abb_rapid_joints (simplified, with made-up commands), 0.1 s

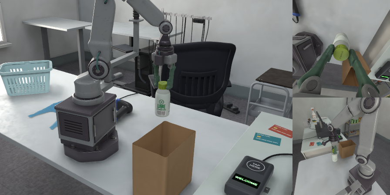R joints -23 4 128 0 48 -53, 270 115 286, 0 0 -100, 97 -23 0, 39. Camera 618 -921 699, -34 85 -40, 92 38 1
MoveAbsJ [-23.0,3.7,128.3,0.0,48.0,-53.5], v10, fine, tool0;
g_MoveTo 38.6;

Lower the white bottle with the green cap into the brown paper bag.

MoveAbsJ [-17.1,0.0,121.2,-0.1,59.3,-59.4], v300, fine, tool0;
g_MoveTo 29.0;
